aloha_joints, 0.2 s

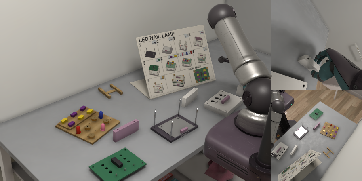R joints 28 65 -35 81 -15 23 59, 358 -515 48, -26 0 -97, -1 -100 0, 30, tips 15 25 124, 24 70 125, 6 69 125, -10 40 66, -22 39 59. Torso joints 703. Base. Camera -356 961 891, 62 -61 -49, -69 -73 3
[0.485, 1.131, -0.605, 1.421, -0.260, 0.409, 1.023, 0.31, 0.015, 0.025, 0.124, 0.024, 0.070, 0.125, 0.006, 0.069, 0.125, -0.010, 0.040, 0.066, -0.022, 0.039, 0.059, 0.703, 0.000, 0.000, 0.000]

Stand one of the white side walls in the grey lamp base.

[0.486, 1.137, -0.605, 1.419, -0.259, 0.405, 1.026, 0.31, 0.015, 0.024, 0.124, 0.024, 0.069, 0.125, 0.006, 0.069, 0.125, -0.010, 0.040, 0.066, -0.022, 0.039, 0.059, 0.703, 0.000, 0.000, 0.000]
